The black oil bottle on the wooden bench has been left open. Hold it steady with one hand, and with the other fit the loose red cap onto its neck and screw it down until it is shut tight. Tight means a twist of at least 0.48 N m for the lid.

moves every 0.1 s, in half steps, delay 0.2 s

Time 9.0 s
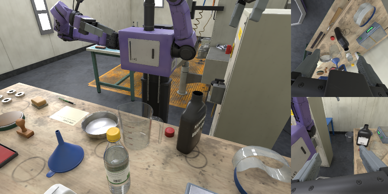C531 R457534442591534477480489403094e375548525 L578519397472591469509471405094e534494467

hold
L500502500
R500500500 L498508498504502501500
L494520497510502499500
L489534494518506499500e511498494
L485550492527508496500e516496490
L479562491533512495500e522496489
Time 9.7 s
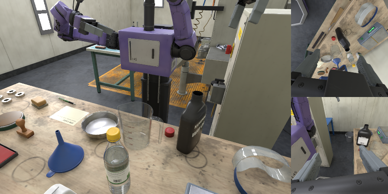C531 R457534442591534477480489403094e375548525 L578521397472592473508474404094e534494466

L473572492539516494500e523496483
L466578495544520490500e525498479
L460582496546524487500e528498478
L458582500545530482500e531498478
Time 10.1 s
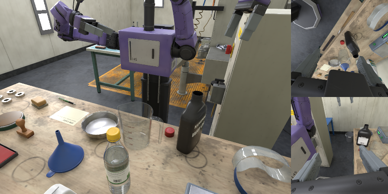C531 R457534442591534477480489403094e375548525 L574531395473596493501493400094e537494464

L453578501544534478500e534498477
L447572500540540476500e536498477
L444562498534546473500e538500475
L440552495526550472500e540500477
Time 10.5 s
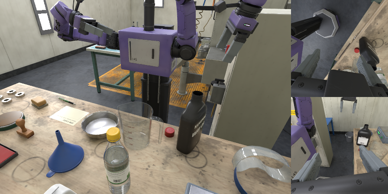C531 R457534442591534477480489403094e375548525 L567545395485596524484521404094e542493460

L435538490518554470500e539500479
L429526486508556471500e539500481
L424512481498558473500e541502484
L419498476487558478500e542502486
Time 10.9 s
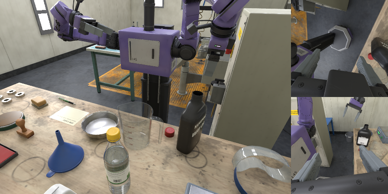C531 R457534442591534477480489403094e375548525 L557554394511591540463541417094e548493456

L419484472479554481500e544504486
L424478469470550485500e551506483
L437478461465542491500e562512475
L452480453462536498500e574520464
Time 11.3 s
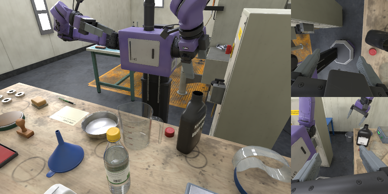C531 R457534442591534477480489403094e375548525 L543554390535590526443542429094e555494453

L468482445461526504500e581528459
L480480443460518510500e581532459
L486476443460512512500e574534464
L491470450461508515500e565534469
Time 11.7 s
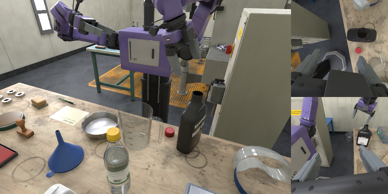C531 R457534442591534477480489403094e375548525 L535550382539592498430528434094e566497448

L492470456466504513500e556532476
L497470465472502514500e545526482
L498476473478502511500e532520487
L500484484e521512493
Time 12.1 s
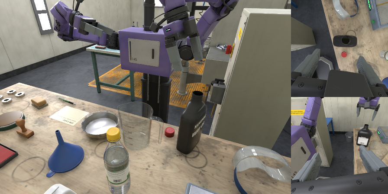C531 R457534442591534477480489403094e375548525 L534545373531592477426508434094e578502443

L499492492493500503500
hold
hold
hold
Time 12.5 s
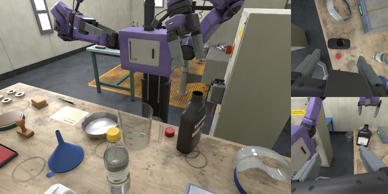C531 R457534442591534477480489403094e375548525 L533543371528591469425500434094e582505441

L502500500
hold
hold
L505516495500500500472
L510534487
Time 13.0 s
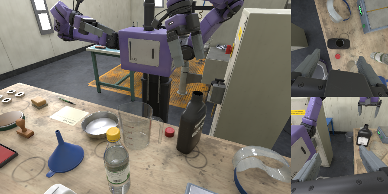C531 R457534442591534477480489403094e375548525 L533543370528591469425500433094e582505441

L519560479
L524578473e530534474
L529588470e533542470
L529588470
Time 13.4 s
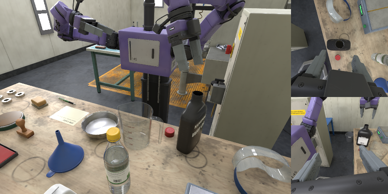C531 R457534442591534477480489403094e375548525 L535547369528591469425500433066e583506440

L524574473
L517560480
L512546484
L510538487
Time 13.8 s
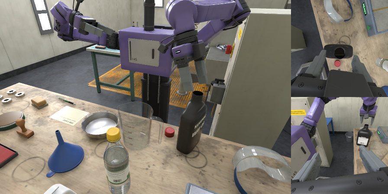C531 R457534442591534477480489403094e375548525 L540562364528591469425500433066e588513435

L507524493
L505512497
hold
hold
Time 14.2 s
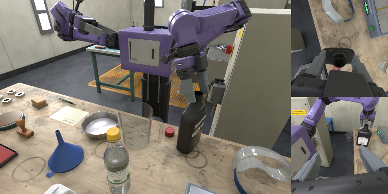C531 R457534442591534477480489403094e375548525 L541569361528591469425500433066e590515433

L500500500498502500460
L500500500500502500460
L500500500500500500460
L500500500500500500466
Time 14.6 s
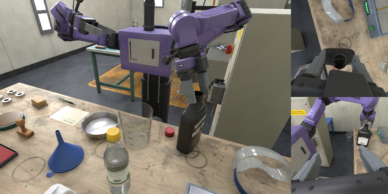C531 R457534442591534477480489403094e375548525 L542569361528591469425500434061e590516433

hold
hold
hold
hold
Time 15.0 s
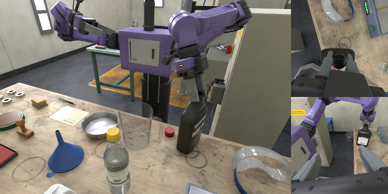C531 R457534442591534477480489403094e375548525 L542569361528591469425500434034e590516433

hold
L503482505e508502503
L508468511500504500500
L525462536500512500500
